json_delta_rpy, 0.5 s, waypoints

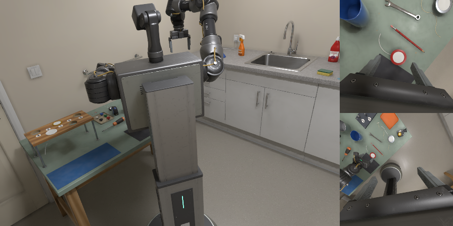R 563 -265 515, 0 0 -100, 0 -100 0, 110. L 594 3 100, 20 -16 -97, -62 -78 1, 82. Base. Camera -913 179 870, 86 -19 -47, -27 -96 -10

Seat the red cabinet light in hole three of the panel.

{"right": {"position": {"x": -0.1, "y": 0.3, "z": 0.0}}, "left": {"position": {"x": -6.8, "y": -18.6, "z": -54.8}, "rotation": {"roll": 0.1, "pitch": 0.0, "yaw": -2.2}}}
